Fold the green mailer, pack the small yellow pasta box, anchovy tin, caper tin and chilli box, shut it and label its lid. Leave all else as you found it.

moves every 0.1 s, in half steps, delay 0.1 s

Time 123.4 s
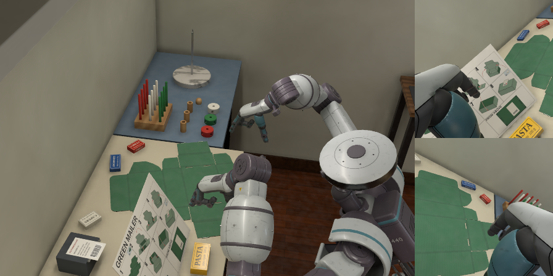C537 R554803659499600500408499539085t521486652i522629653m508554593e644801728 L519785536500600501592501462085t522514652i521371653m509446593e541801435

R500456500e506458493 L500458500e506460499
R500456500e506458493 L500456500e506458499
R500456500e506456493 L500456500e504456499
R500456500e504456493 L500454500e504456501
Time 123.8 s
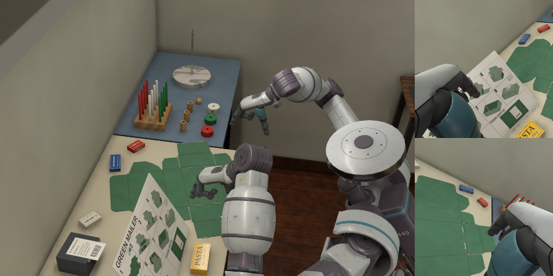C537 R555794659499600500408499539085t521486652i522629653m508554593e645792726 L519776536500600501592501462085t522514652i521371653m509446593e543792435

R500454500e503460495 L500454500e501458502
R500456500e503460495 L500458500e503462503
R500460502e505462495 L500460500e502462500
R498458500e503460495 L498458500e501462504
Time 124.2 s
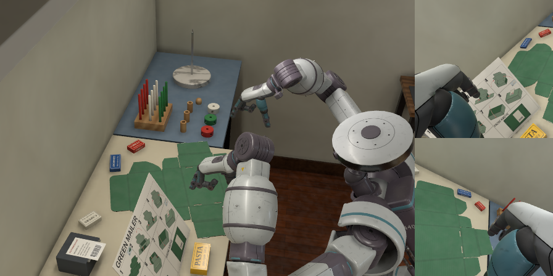C537 R554784659499600500408499539085t521486652i522629653m508554593e646783725 L519767536500600501592501462085t522514652i521371653m509446593e543783436

R498454500e501458494 L498454501e501460506
R500456500e501458494 L500456502e501458502
R500460500e503464497 L500460500e501462502
R500460500e501464496 L500460500e500466502
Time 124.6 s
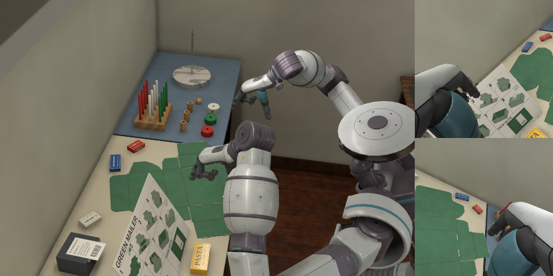C537 R554775659499600500408499539085t521486652i522629653m508554593e646775724 L519757536500600501592501462085t522514652i521371653m509446593e544775437

R500460500e501464496 L500460500e499466504
R500466500e501466496 L500466500e500468502
R500462502e501466496 L500462500e499468504
R500460502e501464496 L500460500e499464506
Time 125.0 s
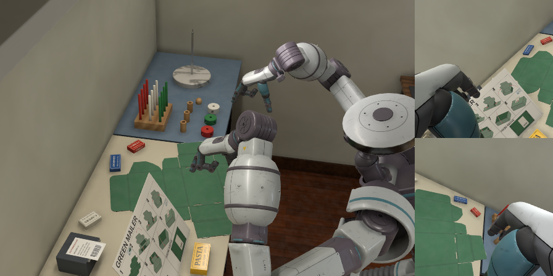C537 R554767659499600500408499539085t521486652i522629653m508554593e647768724 L519749536500600501592501462085t522514652i521371653m509446593e544768437

R500456500e499460496 L500458500e499464506
R500464500e501464496 L500464500e501466502
R500466500e501468496 L500466500e499470504
R500464500e501466496 L500462500e499468504
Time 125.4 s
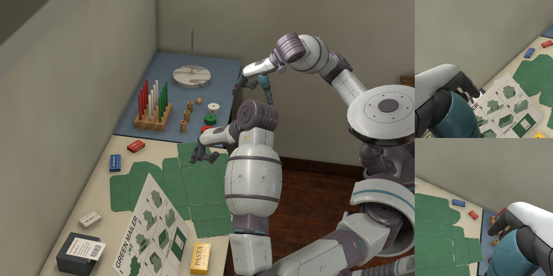C537 R554759659499600500408499539085t521486652i522629653m508554593e647760723 L519741536500600501592501462085t522514652i521371653m509446593e544761438

R500458500e501460496 L500458500e500462502
R500460500e501462496 L500460500e500462502
R500462500e501466496 L500462500e499466504
R500462500e501466496 L500464500e501468504
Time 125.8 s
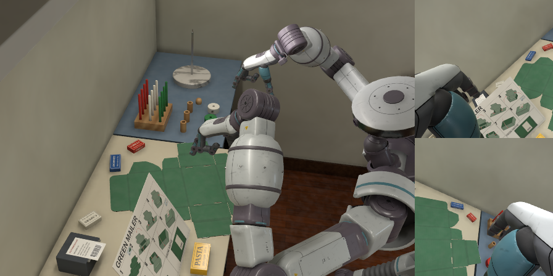C537 R554750659499600500408499539085t521486652i522629653m508554593e647752722 L519733536500600501592501462085t522514652i521371653m509446593e544753439

R500458500e501460496 L500460500e501466506
R500462500e503460495 L500462500e501466506
R500460500e503460497 L500460500e503464505
R500460500e503460495 L500460502e503462503
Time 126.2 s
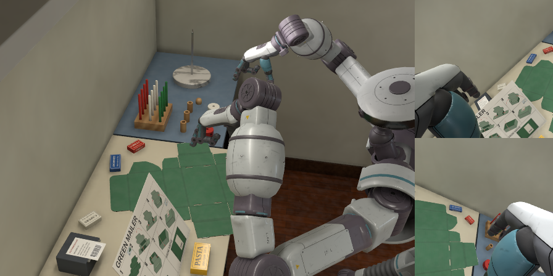C537 R554742659499600500408499539085t521486652i522629653m508554593e648744721 L519725536500600501592501462085t522514652i521371653m509446593e544746440

R500464500e505460495 L500464500e506462499
R498472500e505468495 L498472500e506470499
R498480500e505474497 L498480500e506480501
R498486500499500498500e501482496 L498486501500500500500
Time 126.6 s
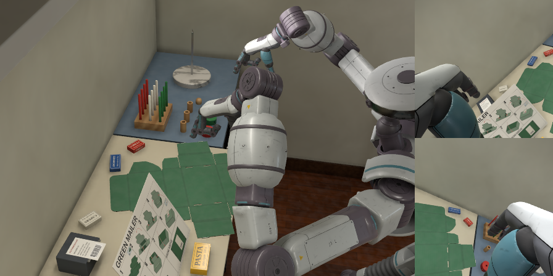C537 R554735659499600500408499539085t521486652i522629653m508554593e649737720 L519717536500600501592501462085t522514652i521371653m509446593e545739440

hold
R498498501 L498498501500500498500e493504511
hold
L500496500500500500500
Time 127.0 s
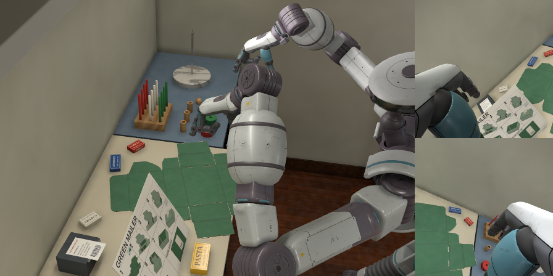C537 R554735659500600500408500539085t521486652i522629653m508554593e649737720 L518717536501600501592500462085t522514652i521371653m509446593e544740441

hold
R502498499
hold
hold
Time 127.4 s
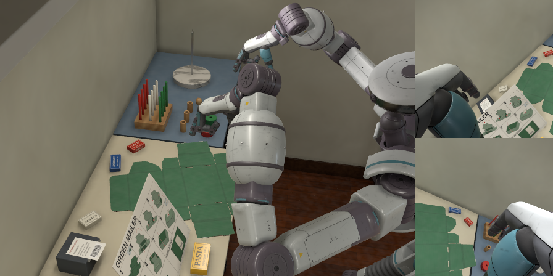C537 R554734659500600500408500539085t521486652i522629653m508554593e649737720 L518717536501600501592500462085t522514652i521371653m509446593e544740441

hold
hold
hold
hold
hold
hold
L500500500
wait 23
E497501
E482505
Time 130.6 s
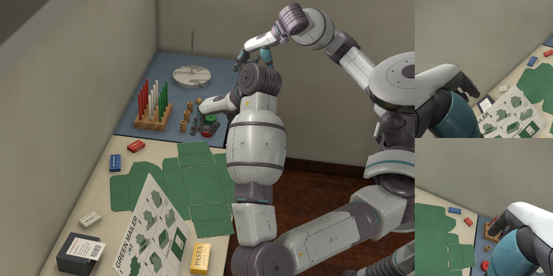C537 R554734659500600500408500539085t521486652i522629653m508554593e649737720 L518717536500600501592500462085t522514652i521371653m509446593e544740441

E456511
E423520
E391528
E366535
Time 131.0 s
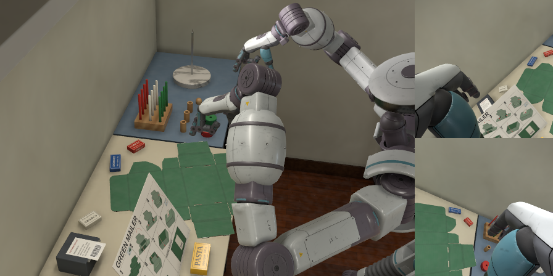C537 R554734659500600500408500539085t521486652i522629653m508554593e649737720 L518717536500600501592500462085t522514652i521371653m509446593e544740441

E351539
E348539
E356537
E375532
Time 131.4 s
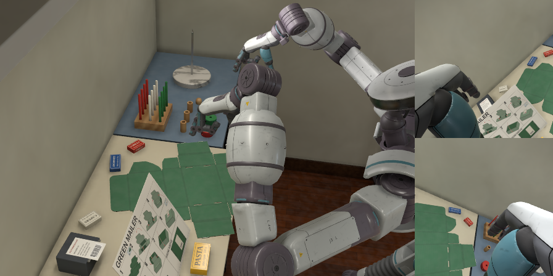C537 R554734659500600500408500539085t521486652i522629653m508554593e649737720 L518717536500600501592500462085t522514652i521371653m509446593e544740441

E404525
E439516
hold
hold
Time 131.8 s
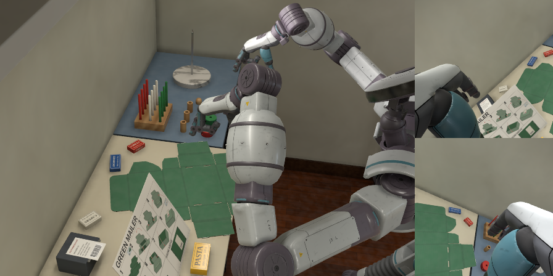C537 R554734659500600500408500539085t521486652i522629653m508554593e649737720 L518717536500600501592500462085t522514652i521371653m509446593e544740441

hold
hold
hold
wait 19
E511503
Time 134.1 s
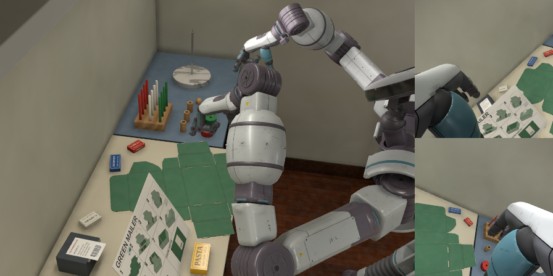C537 R554734659500600500408500539085t521486652i522629653m508554593e649737720 L518717536500600501592500462085t522514652i521371653m509446593e544740441

E536510
E569519
E598527
E612530
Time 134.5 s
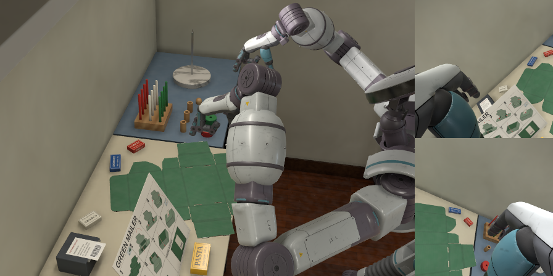C537 R554734659500600500408500539085t521486652i522629653m508554593e649737720 L518717536500600501592500462085t522514652i521371653m509446593e544740441

E605528
E577521
hold
hold
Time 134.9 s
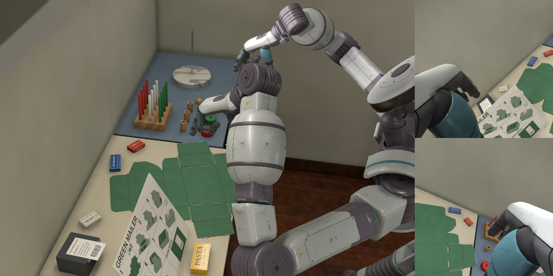C537 R554734659500600500408500539085t521486652i522629653m508554593e649737720 L518717536500600501592500462085t522514652i521371653m509446593e544740441

hold
hold
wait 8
B500499501
B500496502
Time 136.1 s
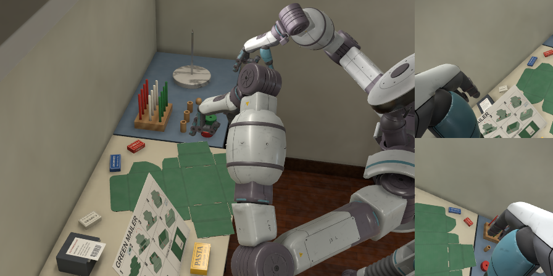C537 R554734659500600500408500539085t521486652i522629653m508554593e648737720 L518717536500600501592500462085t522514652i521371653m509446593e545740441

B500493504
R502500504 B501491506
B501488508
B501485509
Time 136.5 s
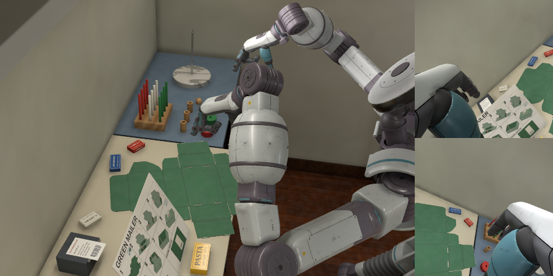C537 R553734661500600500407500538085t521486652i522629653m508554593e647736723 L520717537500600501593500463085t522514652i521371653m509446593e548740443

B501482511
B502480513
B502478514
B502476515
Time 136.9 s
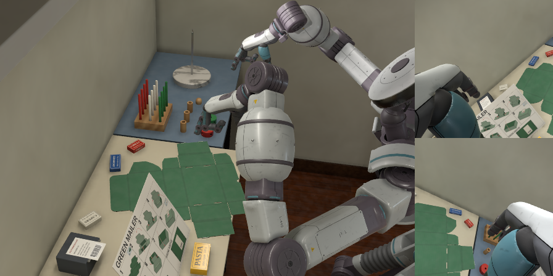C537 R552734664500600500406500534085t521486652i522629653m508554593e643736730 L523717539500600501594500467085t522514652i521371653m509446593e554740446

B502474517
B502471518
B502469519
B502468520
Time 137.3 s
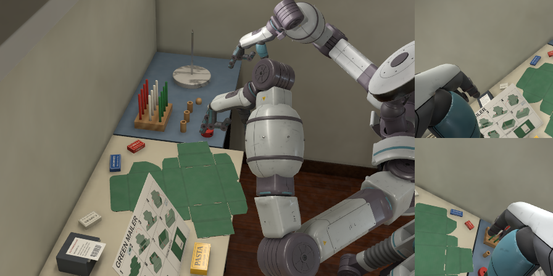C537 R550734668500600500404500529085t521486652i522629653m508554593e638736739 L527717542500600501596500472085t522514652i521371653m509446593e563740451

B503466522
B503464523
B503463524
B503462524
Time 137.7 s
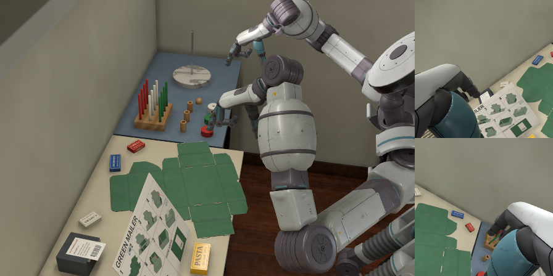C537 R547734674500600500403500523085t521486652i522629653m508554593e630736750 L533717546500600501598500478085t522514652i521371653m509446593e575740458

B503461524
B503461525
B503460526
B504459526
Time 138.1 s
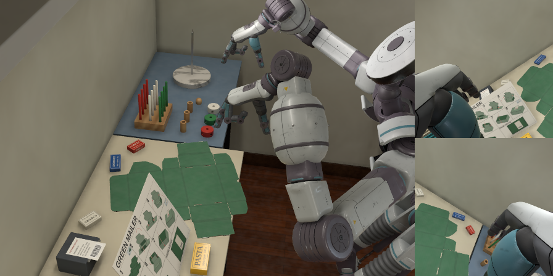C537 R543734680500600500401500515085t521486652i522629653m508554593e620736762 L539717552500600501599500485085t522514652i521371653m509446593e587740466

B504459526
B503459526
B503459526
B503459525
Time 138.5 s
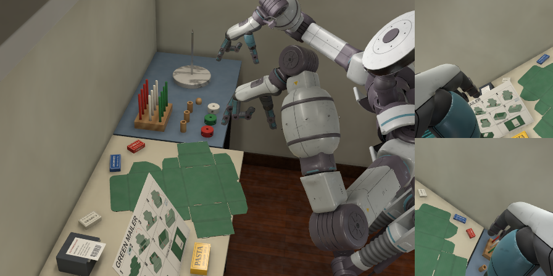C537 R539734686500600500400500508085t521486652i522629653m508554593e609736774 L544717558500600501600500493085t522514652i521371653m509446593e599740476

B503460525
B503461525
B504462525
B504462524
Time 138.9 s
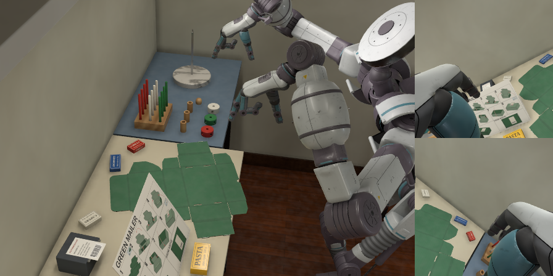C537 R534734691500600500400500500085t521486652i522629653m508554593e598736784 L549716564500600501600500500085t522514652i521371653m509446593e610740486

B503464523
B502465522
B502467521
B503468520
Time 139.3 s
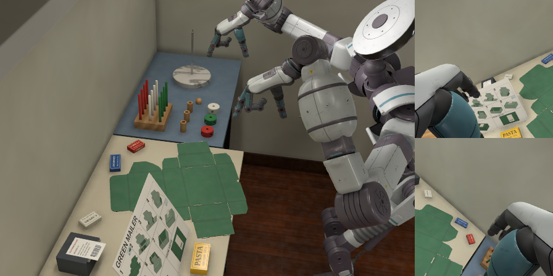C537 R530734696500600500400500494085t521486652i522629653m508554593e587736792 L553717569500600501600500507085t522514652i521371653m509446593e619740496

B503470519
B502472517
B502475516
B502477515
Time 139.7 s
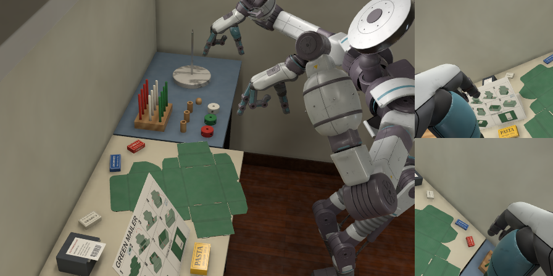C537 R525734699500600500401500489085t521486652i522629653m508554593e578737799 L555717574500600501599500512085t522514652i521371653m509446593e625740505

B501479514
B501481512
B501484510
B501487508
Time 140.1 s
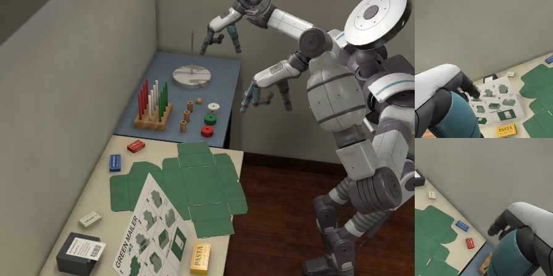C537 R523734701500600500401500485085t521486652i522629653m508554593e572736802 L557716577500600501599500516085t522514652i521371653m509446593e629740510

B501489507
B500492505
B500494503
hold
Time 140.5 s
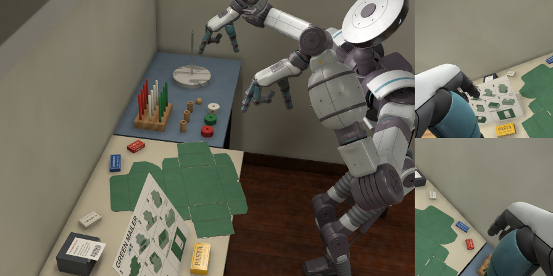C537 R522734702500600500401500483085t521486652i522629653m508554593e569737804 L558717579500600501598500517085t522514652i521371653m509446593e631740513

hold
hold
hold
hold
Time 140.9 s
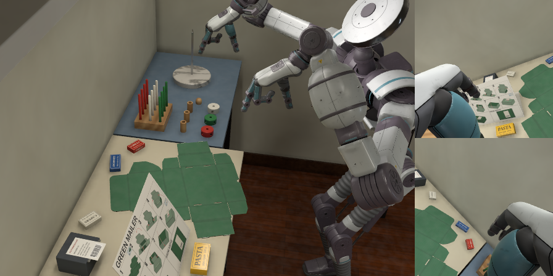C537 R522734702500600500401500483085t521486652i522629653m508554593e569737804 L558717579500600501598500517085t522514652i521371653m509446593e631740513

hold
hold
hold
hold
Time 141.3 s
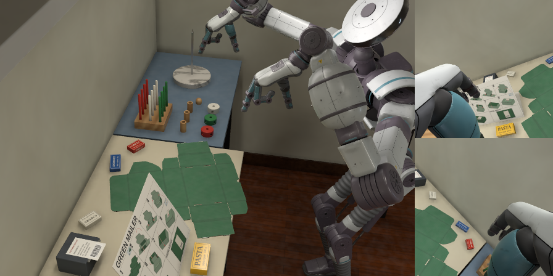C537 R522734702500600500401500483085t521486652i522629653m508554593e569736804 L558717579500600501598500517085t522514652i521371653m509446593e631740513

hold
hold
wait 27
R500498500t500502501i500491502e504492503 L481538505500512502500t500498501i500509502e522514490
R500496500t500506501i500487502e505486505 L459578511500524502500t500494501i500513502e533536485
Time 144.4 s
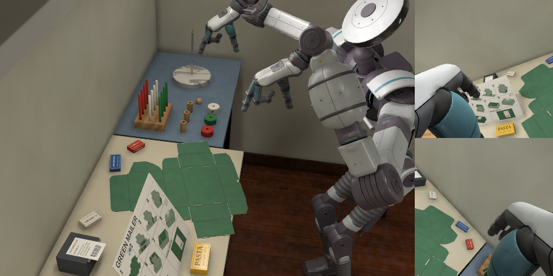C537 R522734702500600500401500483084t521486652i522627653m508554593e569736805 L557719580499600501599501514084t522514652i521373653m509446593e633741513

Rt500509501i500486501e504490503 L451598512502530502500t500491501i500514501
Rt500511501i500488500 L452598510501532504500t500489501i500512500
Rt500511501i500490500 L451600512501532504500t500489501i500510500
Ri500490498 L451596512501532504500i500510497
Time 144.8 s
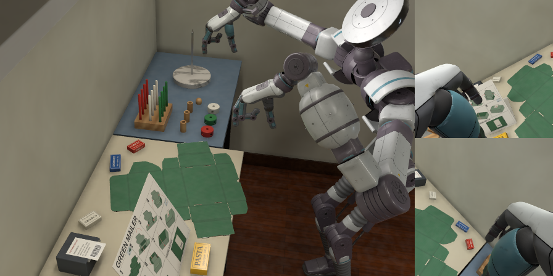C537 R522734702500600500401500483062t522500655i522610654m508554593e570735805 L546739582498600501600502492062t522500655i521390654m509446593e637751511

Rt500504499i500489492 L451596514501532504500t500496499i501511492
Rt500506499i502490486 L453596514501532504500t500494499i502510486e514542500
Rt500509499i503491483 L451598512501532504500t500491499i503509484
Rt500509498i503491489 L452598510501534504500t500491498i503509489
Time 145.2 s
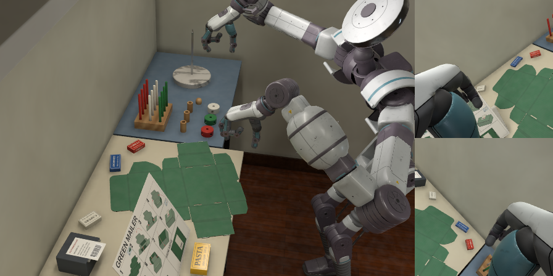C537 R522734702500600500401500483047t522507653i524595640m508554593e570734805 L536759585496600502595505469047t522493653i524405640m509446593e639761511

Rt500509493i501491495 L451600512501534504500t500491493i502509495
Rt502510485i501490499 L451596514501532504500t501490485i501510499
Rt502511482i501490500 L453596514499532504500t502489482i501510500
Rt502510487i501495500 L453596514499534504500t501490487i500505500
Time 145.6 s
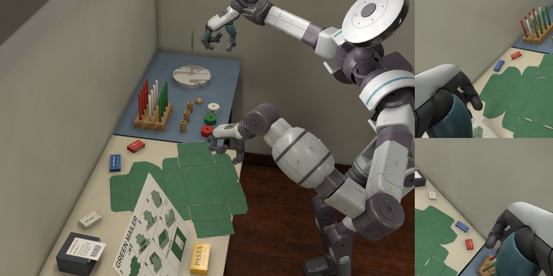C537 R522734702500600500401500483027t524521639i526583635m508554593e570735805 L526779588494600504584507447027t523479639i526417635m509446593e637771514

Rt500510494i500496500 L453596512501534504500t501490494i500504500e480542519
Rt500509498i500498500 L453596512501532504500t500491498i500502500
Rt500507499 L453594512501532504500
Rt500503500 L453596514499532504500
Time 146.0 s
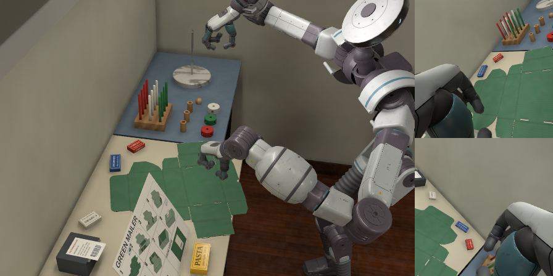C537 R522734702500600500401500483014t524532633i526579635m508554593e570735805 L516799591493600506569509428014t524468633i526421635m509446593e631781519

Rt500503500 L453594514499532504500t500497500
Rt500503500 L453594514499530504500
Rt501500500 L453594514499530504500t501497500
Rt500501499i500497499m500500499 L453594514499530504500t500501500i500501500
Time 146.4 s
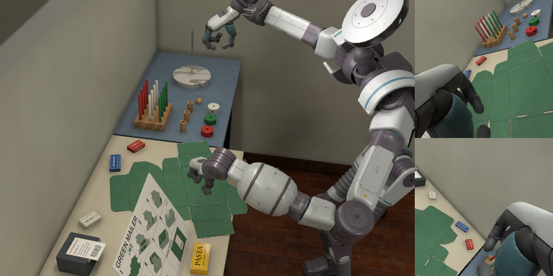C537 R522734702500600500401500483011t524535633i526579635m508554593e570735805 L505819594492599508550511414011t524465633i526421635m509446593e622791528

Rt500501500i500499500m500500501 L453594514499530504500t501499499i501503499m500500499e451532548
Rt500501500m500500501 L455588513499528504500t500499500i500499500m499500500
Rt500502500i500501500m500500501 L472554507500518502500t500499500i500500499m499500500
Rt500502500 Lt500498501i500499501m500500501
